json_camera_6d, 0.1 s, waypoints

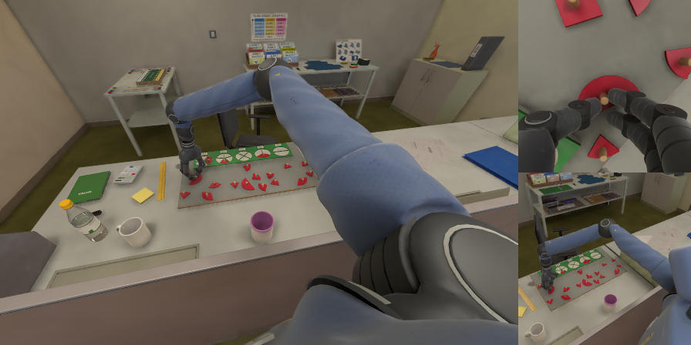R -343 11 1012, -5 78 63, -69 43 -59, 6, tips 0 -15 176, 15 13 178, -15 13 178. Base. Head -34 42. Camera 725, 0 -74 -67
{"arm": {"position": [-0.343, 0.011, 1.012], "rotation": [0.726, 0.460, -0.511, -0.686, 0.432, -0.586], "gripper": 0.006, "thumb": [0.000, -0.015, 0.176], "index": [0.015, 0.013, 0.178], "middle": [-0.015, 0.013, 0.178]}, "base": [0.000, 0.000, 0.000], "head": [-0.586, 0.729]}

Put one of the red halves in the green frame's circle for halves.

{"arm": {"position": [-0.343, 0.011, 1.012], "rotation": [0.736, 0.455, -0.502, -0.675, 0.441, -0.591], "gripper": 0.002, "thumb": [0.000, -0.014, 0.176], "index": [0.015, 0.011, 0.178], "middle": [-0.015, 0.010, 0.178]}, "base": [0.000, 0.000, -0.001], "head": [-0.583, 0.727]}
